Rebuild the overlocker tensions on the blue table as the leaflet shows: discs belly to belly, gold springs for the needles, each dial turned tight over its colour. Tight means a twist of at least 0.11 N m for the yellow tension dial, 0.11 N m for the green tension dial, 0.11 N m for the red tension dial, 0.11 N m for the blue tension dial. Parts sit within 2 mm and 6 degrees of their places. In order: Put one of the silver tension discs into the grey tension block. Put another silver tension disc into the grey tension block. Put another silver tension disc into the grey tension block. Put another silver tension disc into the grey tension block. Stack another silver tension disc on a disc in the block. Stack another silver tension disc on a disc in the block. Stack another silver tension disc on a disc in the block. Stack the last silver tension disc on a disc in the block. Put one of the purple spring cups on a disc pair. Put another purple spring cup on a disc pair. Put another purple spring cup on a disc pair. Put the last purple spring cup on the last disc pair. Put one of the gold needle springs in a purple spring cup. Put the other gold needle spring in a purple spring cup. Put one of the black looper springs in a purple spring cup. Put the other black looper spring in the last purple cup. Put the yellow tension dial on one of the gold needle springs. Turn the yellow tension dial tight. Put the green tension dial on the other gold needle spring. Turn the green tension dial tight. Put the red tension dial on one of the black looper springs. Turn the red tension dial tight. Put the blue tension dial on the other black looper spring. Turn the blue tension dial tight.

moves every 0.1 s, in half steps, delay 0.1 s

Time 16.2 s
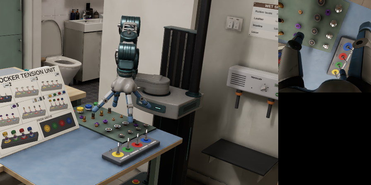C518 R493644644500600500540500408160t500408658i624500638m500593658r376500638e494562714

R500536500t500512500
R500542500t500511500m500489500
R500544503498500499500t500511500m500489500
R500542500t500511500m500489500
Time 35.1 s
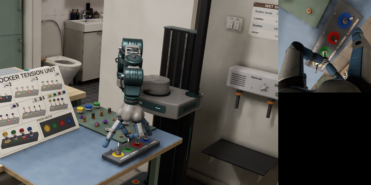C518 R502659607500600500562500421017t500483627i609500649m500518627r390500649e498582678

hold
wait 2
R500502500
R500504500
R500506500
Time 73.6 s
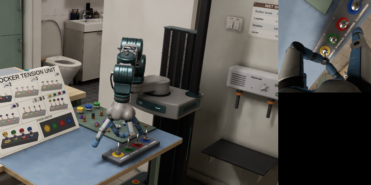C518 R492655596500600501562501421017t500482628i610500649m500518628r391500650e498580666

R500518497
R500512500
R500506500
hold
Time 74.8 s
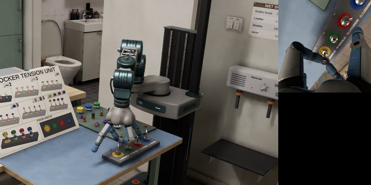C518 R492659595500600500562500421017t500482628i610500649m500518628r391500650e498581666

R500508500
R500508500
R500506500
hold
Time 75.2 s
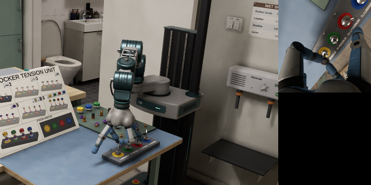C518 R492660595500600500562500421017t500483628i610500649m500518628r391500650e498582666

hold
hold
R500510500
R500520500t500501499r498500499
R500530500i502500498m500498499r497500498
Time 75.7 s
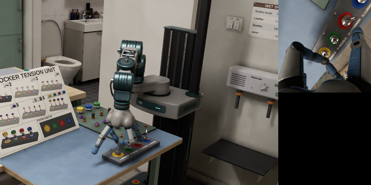C518 R492662595500600500562500421017t500483628i610500649m500518628r391500650e498582666

R500532500i504500497r495500497
R499528502i505500497r495500496
R499520502i505500497r495500496
R500512500i504500497r495500496e498512503
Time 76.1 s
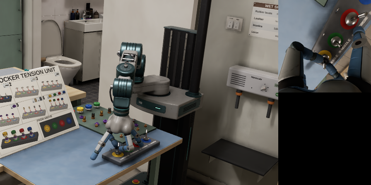C518 R492668595500600500562500421017t500482628i615500646m500518628r385500646e498585665

R500504500i503500497r495500495
Ri504500496m500499499r495500496
Ri503500497r498500498
Ri501500499
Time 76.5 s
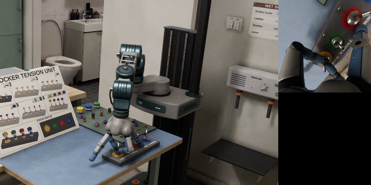C518 R492669595500600500562500421017t500483628i619500642m500518628r380500642e497586665

Rt500499500m500500499
Rt500495500i502500499m500504499r499500499
Rt500491500i504500497m500508500r496500497
Rt500490500i504500496m500509500
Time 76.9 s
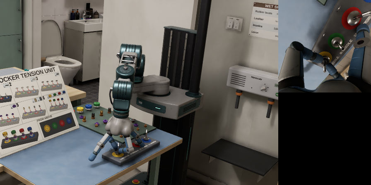C518 R492669595500600500562500421021t500480628i621500641m500520627r380500641e497586665

Rm500507500r497500497
Rt500497500
hold
hold
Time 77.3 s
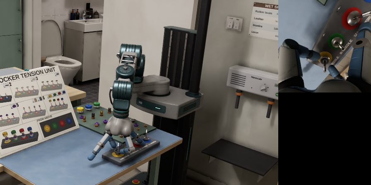C518 R492669595500600500562500421038t500472628i624500638m500528627r376500638e497586665

R500492500
R500480500
R500462500
R500444500
R501434508500498500500
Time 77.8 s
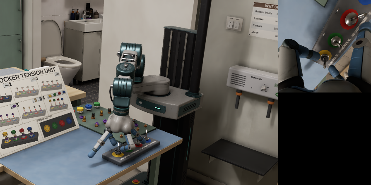C518 R492663595500600500562500421038t500472628i624500638m500529627r376500638e497583666

R500434523500494500500
R498446547500488500500
R496462579503482500500
R496476602503478500500
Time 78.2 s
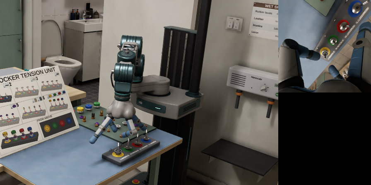C518 R492651602500600499566500425038t500472628i624500638m500529627r376500638e496573676

R495486612501476498500
R496494614501476498500
R494498616503476500500
R494500616503476500500e491464598
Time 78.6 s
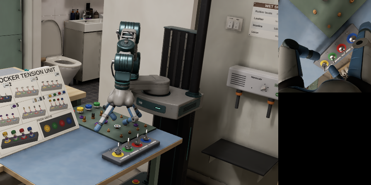C518 R491649625500600500578500438038t500472628i624500638m500529627r376500638e493561697

R496500614501476498500
R496504614501474498500
R495512612504474498500
R496526602504478498500
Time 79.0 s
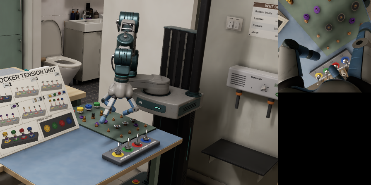C518 R489649649500600500588500453038t500472628i624500638m500529627r376500638e492554717

R495540586503480500500
R497546562503484500500
R498548534503488500500
R499542514501492498500
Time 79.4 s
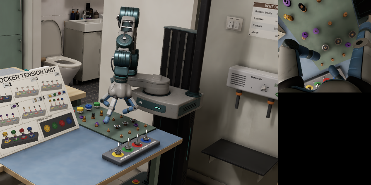C518 R489657665500600501594500465038t500472628i624500638m500529627r376500638e492553724

R499530504500496500500
R499520502
R500512500
R500508500
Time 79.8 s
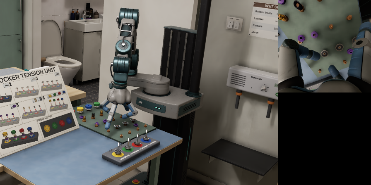C518 R488663666500600501595500468038t500472628i624500638m500529627r376500638e492554722

hold
hold
hold
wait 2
R500512500
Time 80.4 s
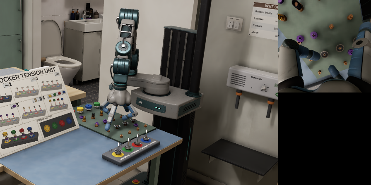C518 R488664666500600501595500468038t500472628i624500638m500529627r376500638e492554722

R500526500
R501536498
R501538498
R500532500
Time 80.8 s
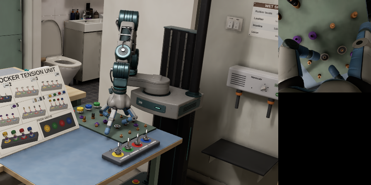C518 R489671666500600501595500468038t500472628i624500638m500529627r376500638e492557718

R500522500
R500510500
hold
hold
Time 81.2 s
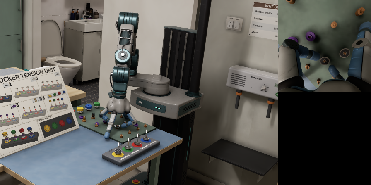C518 R488674666500600501595500468038t500472628i624500638m500529627r376500638e491558716

Rt500505500m500495500
hold
Rt500505500m500495500
Rt500505500m500495500
Rt500505500m500495500
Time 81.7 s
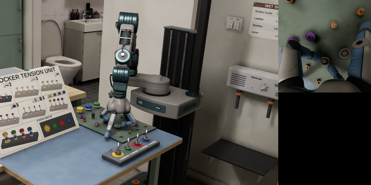C518 R488674666500600501595500468027t500478628i624500638m500523627r376500638e491558716

Rt500505500m500495500
Rt500505500m500495500
Rt500505500m500495500
Rt500500499m500499499
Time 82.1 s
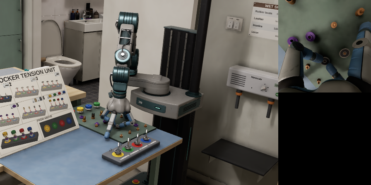C518 R488673666500600501595500468017t500483628i624500638m500519628r376500638e491558717

Rt500502498i497500502m500497498r503500503
Ri495500504m500496497r505500505
Ri494500505r506500505
R500498500i493500505r505500504
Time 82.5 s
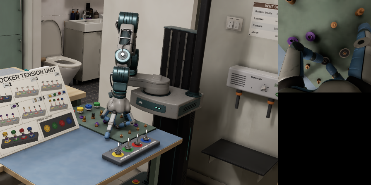C518 R488673666500600501595500468017t500482628i621500641m500518628r380500642e491558716

R500492500e501500508
R498484499i493500505r506500504e502502514
R500478500r506500504e502494514
R500472500r506500504e502488514
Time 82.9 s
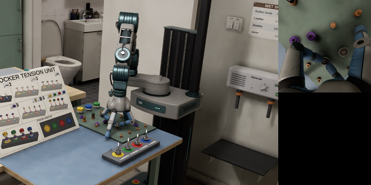C518 R488670666500600501595500468017t500482628i614500646m500518628r386500646e492557719

R501460496500504500500i497500502r505500503e502488520
R502444491500510500500e502486522
R505430478500516500500
R508426458500520500500i498500502
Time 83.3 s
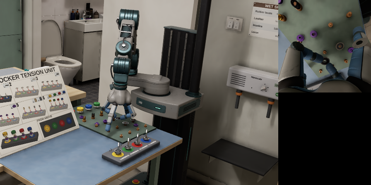C518 R489660664500600501592500462017t500483628i611500647m500518628r391500649e492554723

R514438432500522500500
R519454413500524500500
R523474401500524500500
R524488396500524500500
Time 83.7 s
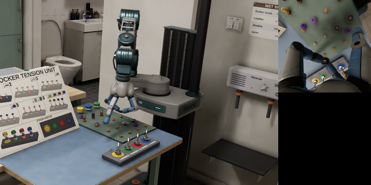C518 R493649647500600501584500446017t500483628i610500649m500518628r391500649e493556713

R524496393500524500500
R524500393499526502500
R522506395497524500500
R522510399497524500500
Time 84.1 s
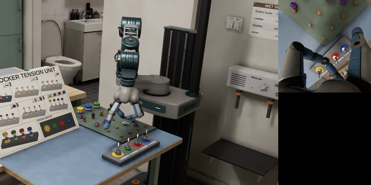C518 R498649625500600501573500432017t500483628i610500649m500518628r391500649e496563694

R519516413497522500500
R516520426499518502500
R511526448499514502500
R506530467497510500500
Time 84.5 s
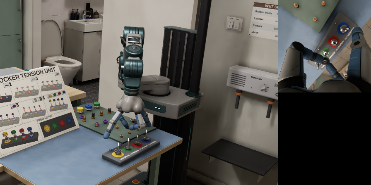C518 R501653610500600501563501423017t500483628i610500649m500518628r391500649e499571679

R502526484
R501518496497502500500
R501514498
R500510500
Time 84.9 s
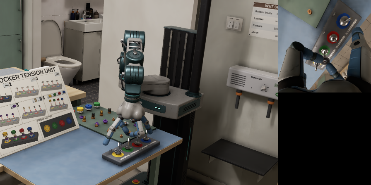C518 R502657607500600500561500421017t500483628i610500649m500518628r391500649e500573677

hold
hold
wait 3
R499502502
R500504503
